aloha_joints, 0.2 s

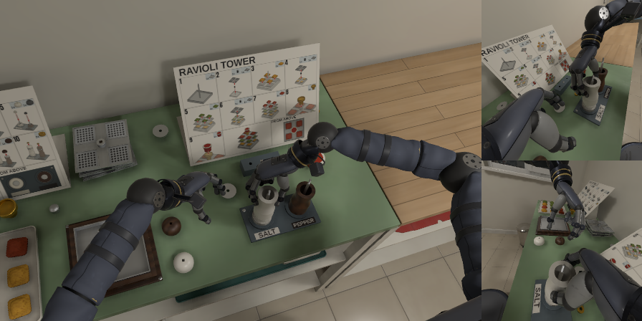R joints 82 32 -90 87 117 -53 -12, 514 -7 117, -38 20 -90, 46 89 1, 37, tips 15 19 125, 24 70 125, 6 71 125, -10 43 56, -22 42 50. L joints 86 53 -90 98 112 -49 4, 531 130 152, -29 -34 -89, -76 65 0, 65, tips 15 -6 125, 23 -86 126, 6 -86 125, -10 -40 66, -22 -39 59. Torso joints 708. Base. Camera 158 266 1015, 46 -24 -85, -35 -93 7
[1.501, 0.933, -1.564, 1.712, 1.952, -0.855, 0.068, 0.68, 0.015, -0.006, 0.125, 0.023, -0.086, 0.126, 0.006, -0.086, 0.125, -0.010, -0.040, 0.066, -0.022, -0.039, 0.059, 1.440, 0.566, -1.569, 1.513, 2.035, -0.924, -0.211, 0.39, 0.015, 0.019, 0.125, 0.024, 0.070, 0.125, 0.006, 0.071, 0.125, -0.010, 0.043, 0.056, -0.022, 0.042, 0.050, 0.708, 0.000, 0.000, 0.000]

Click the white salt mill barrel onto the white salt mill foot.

[1.500, 0.933, -1.564, 1.711, 1.952, -0.855, 0.067, 0.68, 0.015, -0.006, 0.125, 0.023, -0.086, 0.126, 0.006, -0.087, 0.125, -0.010, -0.040, 0.065, -0.021, -0.039, 0.059, 1.441, 0.573, -1.579, 1.534, 2.002, -0.900, -0.204, 0.22, 0.017, 0.051, 0.115, 0.022, 0.054, 0.120, 0.006, 0.055, 0.119, -0.010, 0.043, 0.056, -0.022, 0.042, 0.051, 0.708, 0.000, 0.000, 0.000]
